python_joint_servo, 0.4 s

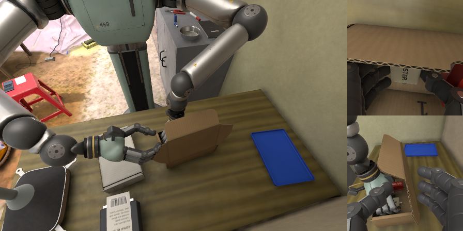R joints 76 38 -85 86 -28 36 151, 604 37 237, -2 95 -31, 100 2 0, 36, tips 0 -27 145, 23 26 147, 0 26 146, -23 26 147. L joints 91 33 -114 106 -59 -18 76, 537 136 29, 25 -5 -97, -9 99 -8, 40, tips 0 30 145, 23 -28 146, 0 -28 147, -23 -28 146. Torso joints 736. Base. Camera 814 38 674, -54 16 -82, 25 97 2
right.servo_j([1.323, 0.660, -1.483, 1.496, -0.486, 0.636, 2.631])
right.gripper.move(0.036)
right.move_thumb(0.000, -0.027, 0.145)
right.move_index(0.023, 0.026, 0.147)
right.move_middle(0.000, 0.026, 0.146)
right.move_ring(-0.023, 0.026, 0.147)
left.servo_j([1.591, 0.573, -1.990, 1.849, -1.034, -0.318, 1.327])
left.gripper.move(0.040)
left.move_thumb(0.000, 0.030, 0.145)
left.move_index(0.023, -0.028, 0.146)
left.move_middle(0.000, -0.028, 0.147)
left.move_ring(-0.023, -0.028, 0.146)
torso.move(0.736)
base.move(0.000, 0.000, 0.000)

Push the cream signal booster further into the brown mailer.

right.servo_j([1.322, 0.659, -1.484, 1.495, -0.485, 0.636, 2.630])
left.servo_j([1.600, 0.569, -2.005, 1.824, -1.006, -0.330, 1.303])
left.gripper.move(0.026)
left.move_thumb(0.000, 0.019, 0.142)
left.move_index(0.023, -0.022, 0.145)
left.move_middle(0.000, -0.021, 0.146)
left.move_ring(-0.023, -0.022, 0.145)
torso.move(0.737)
